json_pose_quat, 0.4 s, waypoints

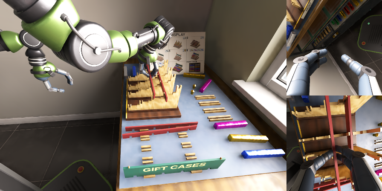R 626 -151 167, 23 1 -97, 66 -73 15, 0, tips 0 -9 144, 12 7 146, -12 7 146. L 304 142 135, 42 -11 -90, -91 -2 -42, 36, tips 0 27 146, 12 -26 147, -12 -26 147. Base. Camera 137 -508 523, 60 49 -64, 64 -77 1
{"right": {"position": [0.626, -0.151, 0.167], "rotation": [0.039, 0.925, 0.363, 0.110], "gripper": 0.000, "thumb": [0.000, -0.009, 0.144], "index": [0.012, 0.007, 0.146], "middle": [-0.012, 0.007, 0.146]}, "left": {"position": [0.304, 0.142, 0.135], "rotation": [0.112, -0.690, 0.689, -0.192], "gripper": 0.036, "thumb": [0.000, 0.027, 0.146], "index": [0.012, -0.026, 0.147], "middle": [-0.012, -0.026, 0.147]}, "base": [0.000, 0.000, 0.000]}

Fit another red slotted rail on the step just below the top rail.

{"right": {"position": [0.630, -0.148, 0.155], "rotation": [0.038, 0.923, 0.366, 0.111], "thumb": [0.000, 0.021, 0.125], "index": [0.012, -0.019, 0.131], "middle": [-0.012, -0.019, 0.130]}, "left": {"position": [0.303, 0.141, 0.135]}, "base": [0.000, 0.000, -0.001]}
